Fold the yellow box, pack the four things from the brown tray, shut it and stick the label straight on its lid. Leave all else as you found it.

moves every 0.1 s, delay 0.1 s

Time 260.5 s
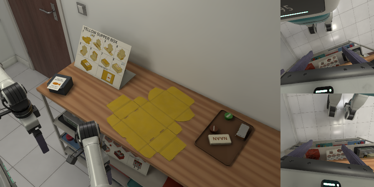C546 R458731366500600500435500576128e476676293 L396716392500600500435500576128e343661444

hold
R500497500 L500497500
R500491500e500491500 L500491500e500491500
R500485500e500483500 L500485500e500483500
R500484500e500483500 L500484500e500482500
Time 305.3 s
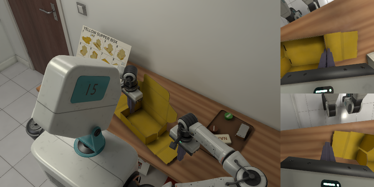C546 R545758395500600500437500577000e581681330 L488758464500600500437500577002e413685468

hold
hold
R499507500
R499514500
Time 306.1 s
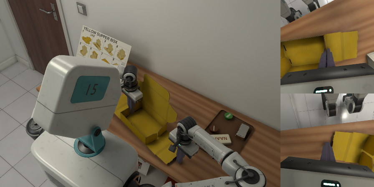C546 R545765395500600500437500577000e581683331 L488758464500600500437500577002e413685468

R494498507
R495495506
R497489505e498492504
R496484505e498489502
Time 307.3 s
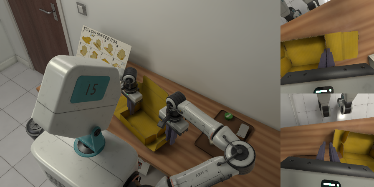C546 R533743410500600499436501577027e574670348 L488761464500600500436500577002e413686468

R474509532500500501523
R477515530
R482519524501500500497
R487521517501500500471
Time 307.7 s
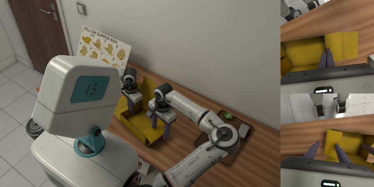C546 R521745423500600499436501577068e566670364 L488761464500600500436500577002e413686468

R493519510
R496516505501500500468
R500517500
R501518499500500500494
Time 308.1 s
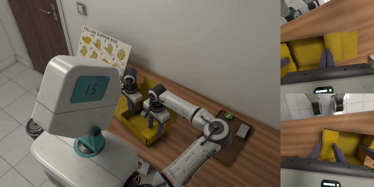C546 R517753429500600500436500577040e563674370 L488761464500600500437500577002e414686468

R502520498
R502521498
R502516498e500503501
R501510498e500500500
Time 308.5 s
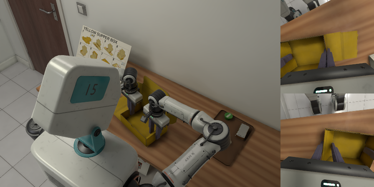C546 R517761429500600501436499577034e564678371 L488761464500600500437500577002e413686468

R500505499e500502501
R501503498499500500466
R504501495
R506500493
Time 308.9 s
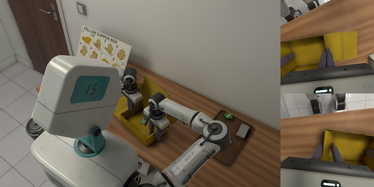C546 R518764428500600500436500577034e564678371 L488761464500600500437500577002e413686468

R505500495
hold
hold
hold
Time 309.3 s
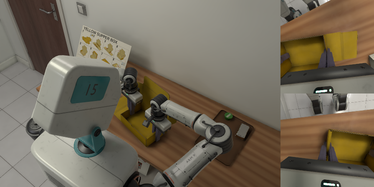C546 R519764426500600500436500577008e566678369 L488761464500600500437500577002e413686468

hold
R500505500500501500504
R500511500
R501517500
R501521500
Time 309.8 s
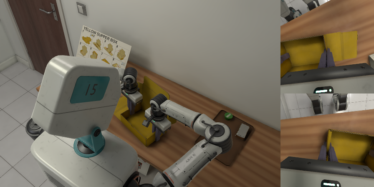C546 R519764426500600500436500577008e566679370 L488761464500600500437500577002e413686468

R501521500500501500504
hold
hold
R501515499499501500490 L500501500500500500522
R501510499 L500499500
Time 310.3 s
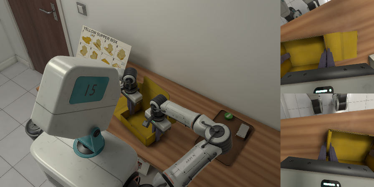C546 R519765426500600501436499577008e566679370 L488761464500600500436500577002e414686468

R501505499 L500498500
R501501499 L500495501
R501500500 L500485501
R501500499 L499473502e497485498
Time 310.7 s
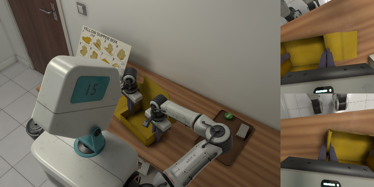C546 R519764426500600501436499577008e566679369 L488761464500600500436500577002e413686468

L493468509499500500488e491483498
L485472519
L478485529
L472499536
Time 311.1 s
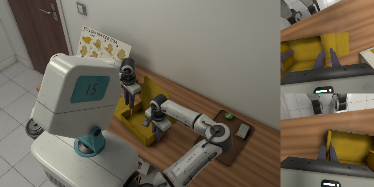C546 R520764426500600500437500577009e566679370 L485748468500600500436500577024e410680467

R500497500 L469506538500501500500
R500494500 L468507539
R500493500 L469509538
R499493501 L473513534
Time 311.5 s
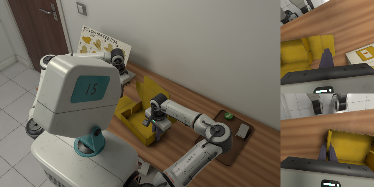C546 R520763426500600500437500577008e566678369 L471749485500600499437501578000e398683468

R500495501 L483520522
R500498500 L492524509e496506500
L498516503
R500500500501500500500
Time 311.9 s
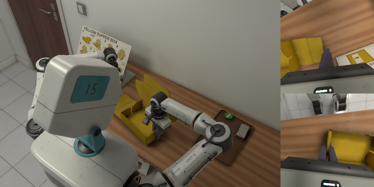C546 R520761426500600500437500577008e566678369 L463757495500600499437501578000e393687467

hold
hold
L501507499
L501514499501499500500
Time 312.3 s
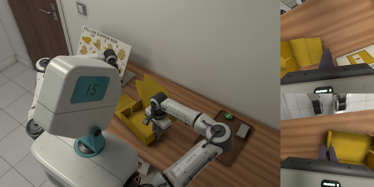C546 R520761426500600500437500577008e566678369 L463758495500600500437500578000e393687467

L501516500
L501514500
L503509497
L505503494
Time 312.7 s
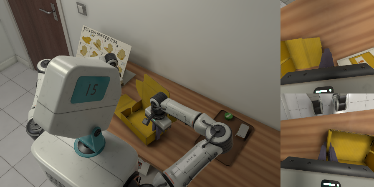C546 R520761426500600500437500577008e566678369 L463764495500600500436500577000e394689468

L506498493
L505495494
L505489495
L505483494
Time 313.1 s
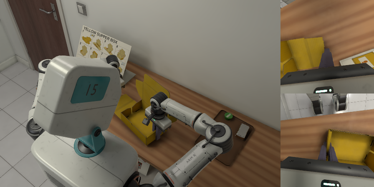C546 R520761426500600500437500577008e566678369 L465764493499600501436499577000e395689468

R498501501 L507475491
R498504502 L510469487
R498505502 L515468481
R498504503 L519470477499500499540
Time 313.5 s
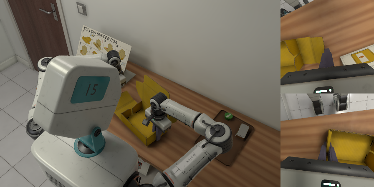C546 R520763425501600499437501577008e566678369 L468754490499600501436499577000e396685468

R498504503 L519474476499500499540
R499504502 L518480477500500500540
R500503501 L521490474500500500540e518489498
L525501469499500500540
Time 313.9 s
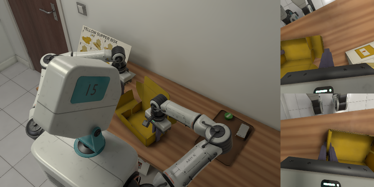C546 R520764426500600500437500577008e566679369 L476742480500600501436499577000e402680467

L526510468499500500540
L524516471500500500526
L520519477
L514521484499500499474
